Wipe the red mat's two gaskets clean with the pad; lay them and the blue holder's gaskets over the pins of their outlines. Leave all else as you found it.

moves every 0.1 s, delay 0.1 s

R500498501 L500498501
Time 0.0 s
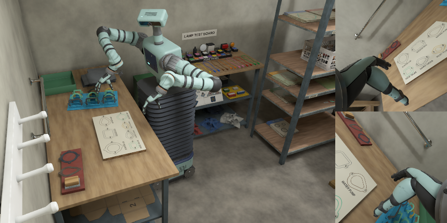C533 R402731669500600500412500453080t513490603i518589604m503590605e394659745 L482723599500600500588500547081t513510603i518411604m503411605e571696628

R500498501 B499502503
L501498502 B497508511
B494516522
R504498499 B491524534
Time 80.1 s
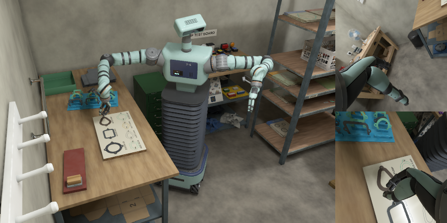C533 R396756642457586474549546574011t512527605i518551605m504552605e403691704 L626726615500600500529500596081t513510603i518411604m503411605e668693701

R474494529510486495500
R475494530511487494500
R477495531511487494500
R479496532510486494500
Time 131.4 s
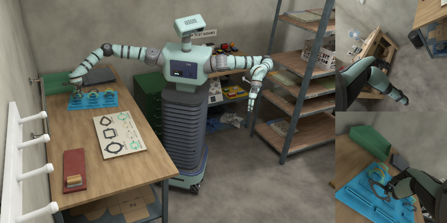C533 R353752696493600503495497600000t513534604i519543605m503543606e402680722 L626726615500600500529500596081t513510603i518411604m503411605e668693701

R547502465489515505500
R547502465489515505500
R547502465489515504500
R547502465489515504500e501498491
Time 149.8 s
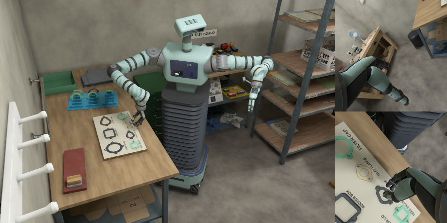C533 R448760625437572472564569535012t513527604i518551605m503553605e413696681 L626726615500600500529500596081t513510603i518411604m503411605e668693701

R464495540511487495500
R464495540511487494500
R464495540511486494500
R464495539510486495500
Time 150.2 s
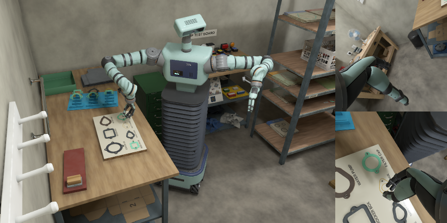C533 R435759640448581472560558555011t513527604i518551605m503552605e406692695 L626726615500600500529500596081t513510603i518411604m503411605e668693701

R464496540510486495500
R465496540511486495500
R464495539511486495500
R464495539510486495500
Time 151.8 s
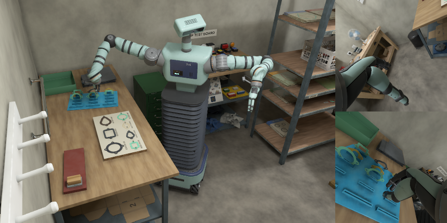C533 R375754711495600505495495600011t513527604i518551605m503552605e406671741 L626726615500600500529500596081t513510603i518411604m503411605e668693701

R476508527506492498500
R483512518504495499500
R491514510502497500500
R497509505
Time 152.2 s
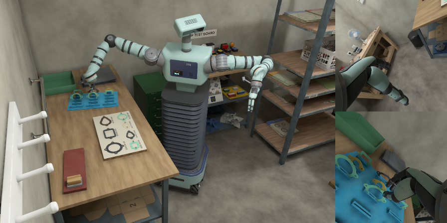C533 R367758721498599512484488598011t513527604i518551605m503552605e406673740 L626726615500600500529500596081t513510603i518411604m503411605e668693701

R500502502
hold
hold
hold
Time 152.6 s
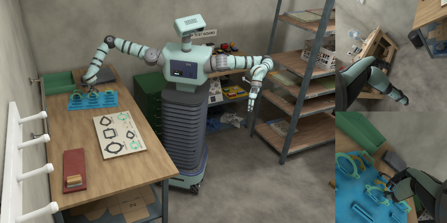C533 R366760722498599512483488598011t513527604i518551605m503552605e405673740 L626726615500600500529500596081t513510603i518411604m503411605e668693701

hold
hold
R501498500
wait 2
R500505501t500501500i500499500m501498500
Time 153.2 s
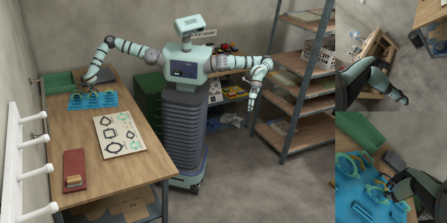C533 R366760722498599512483488598011t513527604i518551605m503552605e405673740 L626726615500600500529500596081t513510603i518411604m503411605e668693701

R500510502t500504500i500497500m501496500
R499507502m500496500
R500501501t500504500i500496500m500496500
Rt500504500i500496500m500496500
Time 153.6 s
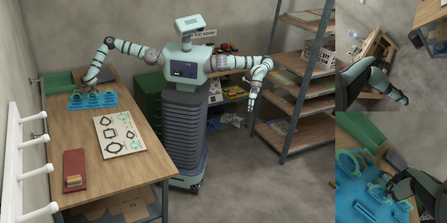C533 R365763722498599512483488598005t513530604i518549605m504548605e405675738 L626726615500600500529500596081t513510603i518411604m503411605e668693701

Rt500504500i500496500m500496500
Rt500504500i500496500m500495500
R500498501t499500500i500496500
R500494501t500504498i499498499m500499499
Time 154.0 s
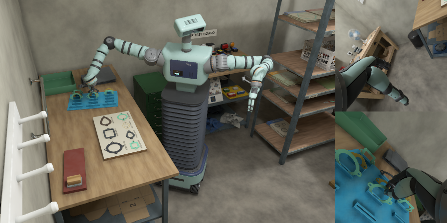C533 R366763722498599512483488598000t513533605i518545605m503545606e405675738 L626726615500600500529500596081t513510603i518411604m503411605e668693701

R500489501t501510496i499496498m500499498
R500482501t502515494i499494497m500498498
R500476501
R501469500t501512496i499493497m500496498
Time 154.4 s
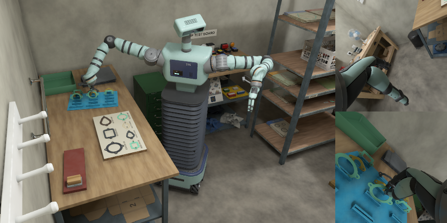C533 R365757722498599512483488598000t513535604i518544605m503545605e406672741 L626726615500600500529500596081t513510603i518411604m503411605e668693701

R501466500
R501477501t501511496
R500492501500500499500
hold
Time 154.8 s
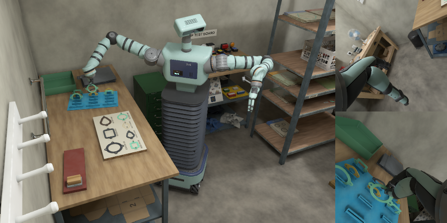C533 R366747722498599512483488598000t513535604i517545605m503545605e408668744 L626726615500600500529500596081t513510603i518411604m503411605e668693701

R500499501
R502499500500499500500
R510500492498493497500
R518501483495487493500
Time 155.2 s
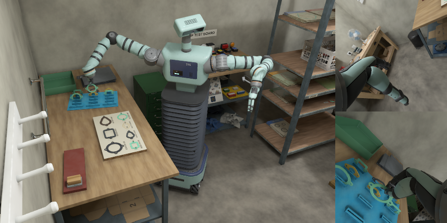C533 R366747721499599512481488597000t513535604i517545605m503545605e409668745 L625726615500600500529500596081t513510603i518411604m503411605e668693701

R525503475493481489500
R529504470491476486500
R530504468490474484500
R531505468490474484500
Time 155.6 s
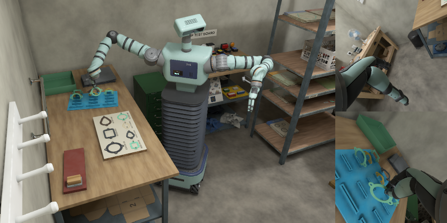C533 R376749711511599503455502590000t513535604i517545605m503545605e409667746 L626726615500600500529500596081t513510603i518411604m503411605e668693701

R531505467490474484500
R531505467490473484500
R531505467490473484500
R531505466490474484500
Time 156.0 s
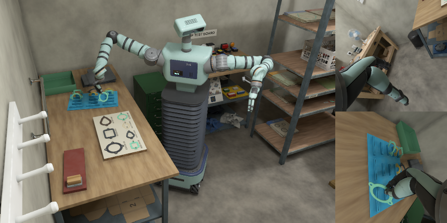C533 R392752694537593499425531559000t513535604i517545605m503545605e408668744 L626726615500600500529500596081t513510603i518411604m503411605e668693701

R531505466490474484500
R531505466490473484500
R531505466490473484500
R531506466489474484500
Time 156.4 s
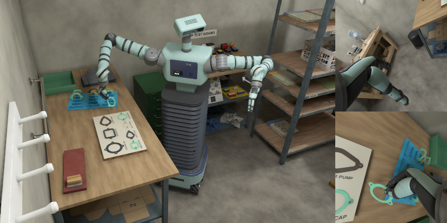C533 R406754678557582505419555520000t513535604i517545605m503545605e405672737 L626726615500600500529500596081t513510603i518411604m503411605e668693701

R530508467490475485500
R528509469491477486500t500511495
R523513474492481489500e495515476
R517516481494487492500e497512478
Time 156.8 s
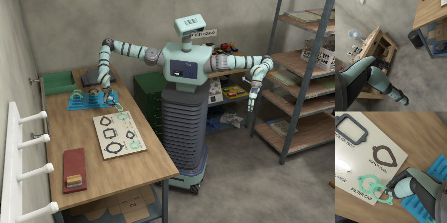C533 R418758664569570518432572483000t512535604i517545605m503545605e402679727 L626726615500600500529500596081t513510603i518411604m503411605e668693701

R510516490497494496500
R505513496499498499500
R502507500
hold
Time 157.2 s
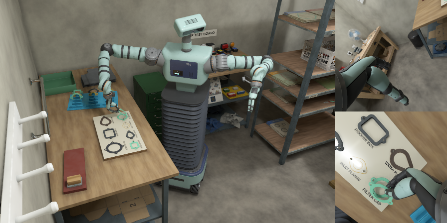C533 R422764660571567522438574475000t512535604i517544605m503545605e402682723 L626726615500600500529500596081t513510603i518411604m503411605e668693701

hold
hold
hold
R497504498
R495511497500501500500
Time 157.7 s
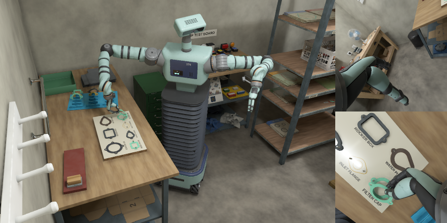C533 R422765660571567522438574474000t512535604i517544605m503545605e402683722 L626726615500600500529500596081t513510603i518411604m503411605e668693701

R496513498
R497511499500501500500
R498509500
R499508500500500500500
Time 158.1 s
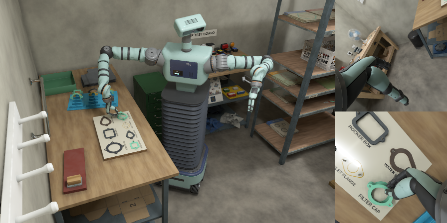C533 R420771659571567521438574476000t512535603i517545605m503545605e401686720 L626726615500600500529500596081t513510603i518411604m503411605e668693701

R500505501t500510496i500491496
hold
hold
R500499501t499496500i500503500m500504500
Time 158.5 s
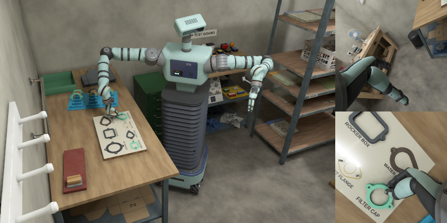C533 R420773659572567521438574476000t512535603i518545605m503545605e401687719 L626726615500600500529500596081t513510603i518411604m503411605e668693701

Ri499503500
Rt500497499i499503500
Rt501497499i499503500m500504500
Rt501496499i500502500m500505501
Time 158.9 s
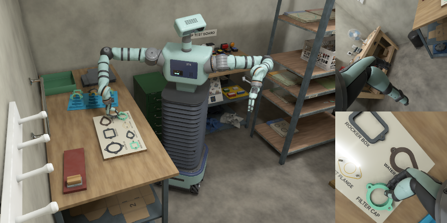C533 R420773659571567521438574476002t512531603i517547605m503545604e401687719 L626726615500600500529500596081t513510603i518411604m503411605e668693701

Rt499494500i501500500m499506502
Rt498496501m499507503
hold
Rm499507503
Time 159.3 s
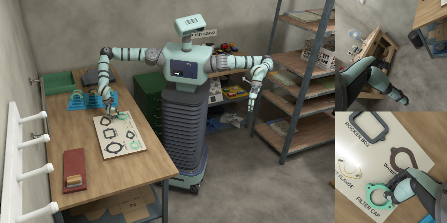C533 R420773659571567521438574476008t511526603i518548605m503546603e401687719 L626726615500600500529500596081t513510603i518411604m503411605e668693701

Rm499507503
hold
Rm499507503
R499500501t502501501i500504500m500506501
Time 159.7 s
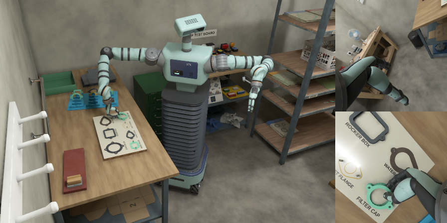C533 R420773658571567521438574476009t510526604i518548605m503547604e401687719 L626726615500600500529500596081t513510603i518411604m503411605e668693701

R496498500
R492495498m501507502
R488488496m501507502
R485481498500501500500m501505501
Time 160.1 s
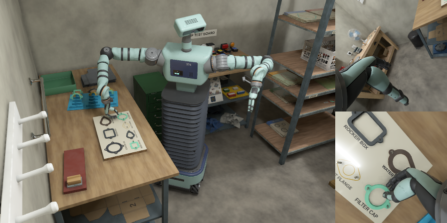C533 R418771658571567521438574476012t512527605i518552605m503552605e401686719 L626726615500600500529500596081t513510603i518411604m503411605e668693701

R476473509503508504500m500500499
R468470523505515509500m500498500
R461477533508522513500
R456485536510527516500m500498500
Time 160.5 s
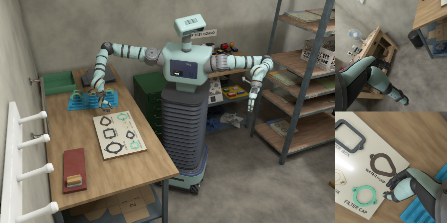C533 R403760666567574511426567496013t512527605i518552605m504553606e402678728 L626726615500600500529500596081t513510603i518411604m503411605e668693701

R454491537511528517500
R453493537511529517500
R453493536511529517500
R453493537511529517500
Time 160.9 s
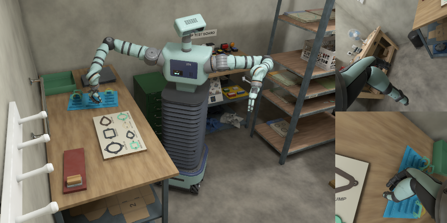C533 R385758680551586500420548535012t512527605i518552605m504552605e404675734 L626726615500600500529500596081t513510603i518411604m503411605e668693701

R454494537511529517500
R454494537511529518500
R454494536511529518500
R454494536511529517500
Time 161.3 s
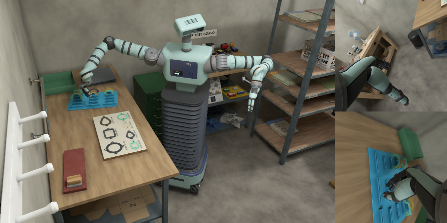C533 R362755698525597498439517577012t512527605i518552605m504551605e404675735 L626726615500600500529500596081t513510603i518411604m503411605e668693701

R455496535511528517500
R456498533511527517500
R462503529509523514500
R469508524507517511500e496522475
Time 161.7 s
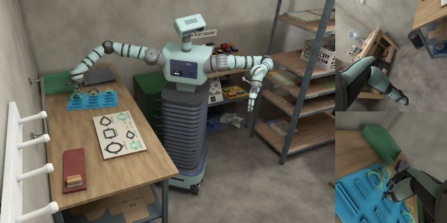C533 R343755713504600507473494596012t512527605i518552605m504551605e402682728 L626726615500600500529500596081t513510603i518411604m503411605e668693701

R479512516505510507500
R489513508502504504500
R496509504
hold
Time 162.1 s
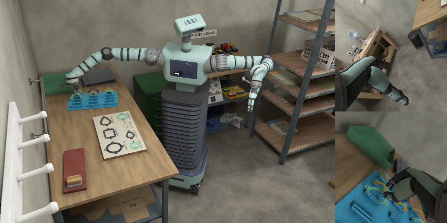C533 R336760717499599511484489598012t512527605i518552605m504551605e401689722 L625726615500600500529500596081t513510603i518411604m503411605e668693701

R501499501
hold
R501500500t500503500i500499501m500497500
R501505500501500501500t500505500i500497501m500495500
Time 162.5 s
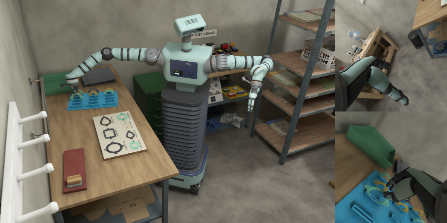C533 R336760717498599512483488598011t512527605i518552605m504551605e401689722 L626726615500600500529500596081t513510603i518411604m503411605e668693701

R501509500t500505500i500496500m500495500
R501506500t500505500i500493500m500495500
Rt500505500i500493500m500495500
Rt500505500i500494500m500495500
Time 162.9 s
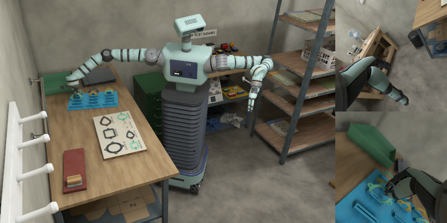C533 R336763717498599513483487598001t513532605i518547606m504546606e401691721 L625726615500600500529500596081t513510603i518411604m503411605e668693701

Rt500503499i500497498m500499499
Rt501508497i499495497m500498498
Rt502514494i499493496m500497497
R501494501m500496497
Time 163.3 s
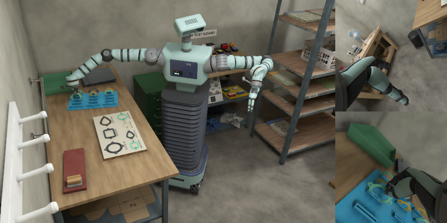C533 R336763717497599512483487598000t513535604i518544605m504545605e401691721 L626726615500600500529500596081t513510603i518411604m503411605e668693701

R501488501i499492497m500494498
R501482500
R501476501
R501469501t501512495i500491496m501495497
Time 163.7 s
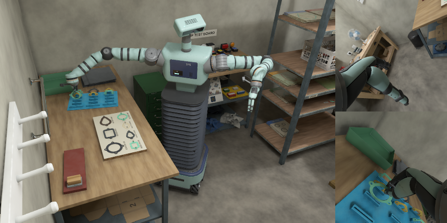C533 R337756717497599512483487598000t513535604i517545605m503544606e401686723 L626726615500600500529500596081t513510603i518411604m503411605e668693701

R500465501
R501476501
R501491501
Ri499493497
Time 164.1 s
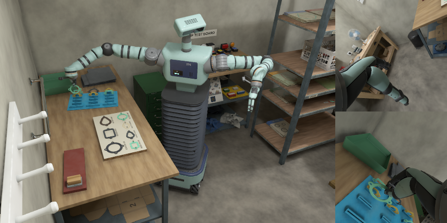C533 R337747717497599512483487598000t513535604i518544605m504544605e402682726 L626726615500600500529500596081t513510603i518411604m503411605e668693701

hold
R502499498500499499500
R510499487498494496500
R519499475496488493500
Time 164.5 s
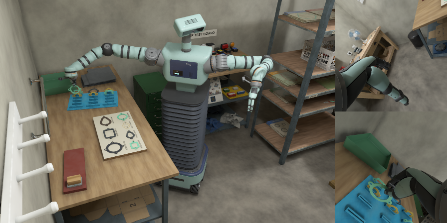C533 R338747714500599511479489597000t513535604i518544605m504544605e402681726 L625726615500600500529500596081t513510603i518411604m503411605e668693701

R527499465494481489500
R533499458493477486500
R537500456492475484500
R539502457491473483500
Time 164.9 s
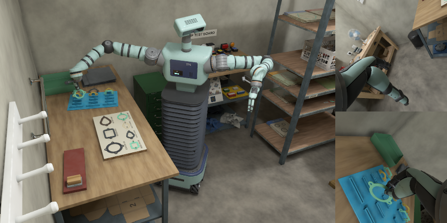C533 R352748696516599504448505585000t513535604i518544605m504544605e403677728 L626726615500600500529500596081t513510603i518411604m503411605e668693701

R541503460491473483500
R544503462491473483500
R547504465491473483500
R549505468492473482500
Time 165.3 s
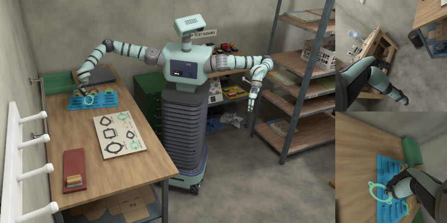C533 R371749679539592503423531555000t513535604i518544605m504544605e403676729 L626726615500600500529500596081t513510603i518411604m503411605e668693701

R550506471492473482500
R552507474491473483500
R554508477491474483500
R555509480491474483500
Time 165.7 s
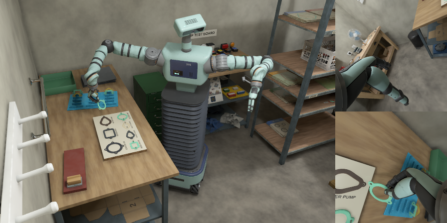C533 R394753666558581512418556516000t513535604i518544605m504544605e403677727 L626726615500600500529500596081t513510603i518411604m503411605e668693701

R554510484492475483500
R552511487493477485500
R543515491494482488500e499508488
R532519494495487491500e499509487
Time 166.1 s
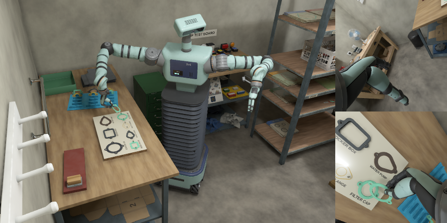C533 R416758660567570526432571484000t513535604i518544605m504544605e402680722 L626726615500600500529500596081t513510603i518411604m503411605e668693701

R520518496497492494500e499510489
R509515498e499509493
R503509500e500505496
hold
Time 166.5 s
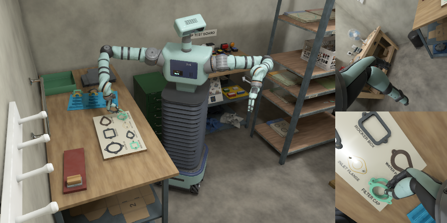C533 R422765659569567529437574477000t513535604i518544605m504544605e402684719 L626726615500600500529500596081t513510603i518411604m503411605e668693701

hold
hold
hold
R498505501
R497511502499499499500
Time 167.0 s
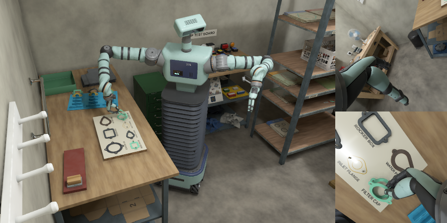C533 R421766659569567529437574477000t513535604i518544605m504544605e401684718 L626726615500600500529500596081t513510603i518411604m503411605e668693701

R497513501
R497512500
R498510500t501513495i499494498m500494497
R499509501
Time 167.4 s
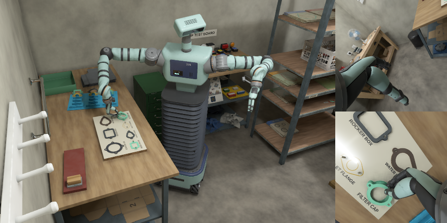C533 R420772659569566529438575476000t513535604i519545605m504544605e401687717 L626726615500600500529500596081t513510603i518411604m503411605e668693701

R499505501
Ri499492496m500493496
hold
hold
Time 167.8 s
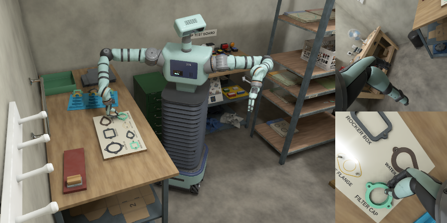C533 R420773659569566529438575476000t513535604i518545605m503545605e401688717 L626726615500600500529500596081t513510603i518411604m503411605e668693701

Rt500496500i500504501m500504500
Rt501497499i500505501m501504500
R500499501i500505501
Rt501497499i500504501m501504500
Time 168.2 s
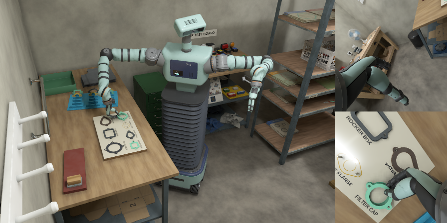C533 R420773659569567529438575476001t513533603i518548606m504546605e401688717 L626726615500600500529500596081t513510603i518411604m503411605e668693701

Rt501494500m501505501
Rt499492501i500502501m500506502
Rt498495502i500501501m499506503
Rt498498501i501500500
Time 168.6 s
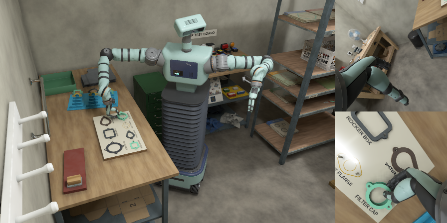C533 R420773659569567529438574476009t513526604i518548606m504547605e401688717 L626726615500600500529500596081t513510603i518411604m503411605e668693701

Rm498505502
Ri501499499m498506502
Ri500499500
hold
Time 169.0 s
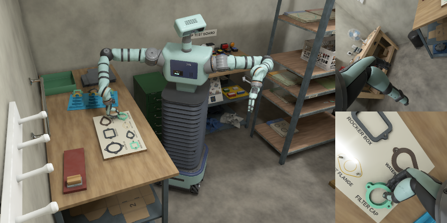C533 R420773658569567529438574476008t512526604i519547606m503547605e401688717 L626726615500600500529500596081t513510603i518411604m503411605e668693701

Rm500506502
Rm501506503
hold
Rt501501500i499505499m500505500
R497498499m500505499
R493495498m500506500
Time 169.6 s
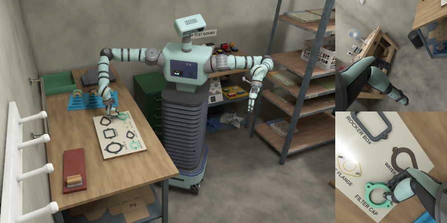C533 R420773659569567529438574476009t512526604i518549605m504547605e401688716 L626726615500600500529500596081t513510603i518411604m503411605e668693701

R489488496m500507501
R486481498500501501500m500504501
R488476512502506504500m500499500
R490474527504512507500
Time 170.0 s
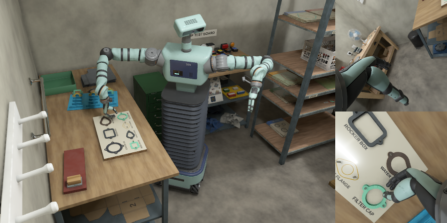C533 R415767658568568528436574478013t513527604i518552605m504554605e401684720 L626726615500600500529500596081t513510603i518411604m503411605e668693701

R490480538505519511500
R489487544507525514500
R488493546509527515500
R488495546509527516500
